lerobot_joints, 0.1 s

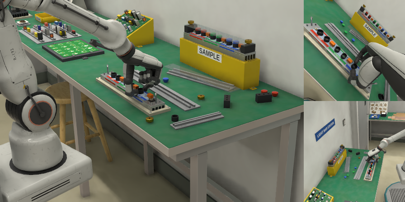R joints 6 -18 140 9 23 -26, 494 -7 28, 3 0 -100, 100 3 3, 15, tips 25 40 154, 25 90 156, 9 64 89, -14 61 79, -32 59 72. Torso joints 334. Base. Camera -604 -1176 688, 64 66 -39, 71 -71 -3
{"j1.pos": 6.3, "j2.pos": -17.9, "j3.pos": 140.5, "j4.pos": 8.9, "j5.pos": 22.5, "j6.pos": -25.6, "grip.pos": 11, "thumb_x.pos": 25.2, "thumb_y.pos": 40.0, "thumb_z.pos": 154.4, "index_x.pos": 24.7, "index_y.pos": 89.9, "index_z.pos": 156.1, "middle_x.pos": 9.4, "middle_y.pos": 63.6, "middle_z.pos": 88.8, "ring_x.pos": -13.8, "ring_y.pos": 60.8, "ring_z.pos": 79.4, "little_x.pos": -32.4, "little_y.pos": 59.1, "little_z.pos": 71.9, "t1.pos": 334.2, "forward.pos": 0.0, "left.pos": 0.0, "turn_left.pos": 0.0}

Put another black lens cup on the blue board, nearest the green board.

{"j1.pos": 6.3, "j2.pos": -18.1, "j3.pos": 140.3, "j4.pos": 8.5, "j5.pos": 23.0, "j6.pos": -25.3, "grip.pos": 12, "thumb_x.pos": 25.3, "thumb_y.pos": 39.7, "thumb_z.pos": 154.5, "index_x.pos": 24.3, "index_y.pos": 89.4, "index_z.pos": 156.2, "middle_x.pos": 9.3, "middle_y.pos": 63.6, "middle_z.pos": 88.7, "ring_x.pos": -13.7, "ring_y.pos": 60.9, "ring_z.pos": 79.4, "little_x.pos": -31.4, "little_y.pos": 59.1, "little_z.pos": 72.0, "t1.pos": 334.2, "forward.pos": 0.1, "left.pos": 0.0, "turn_left.pos": 0.0}
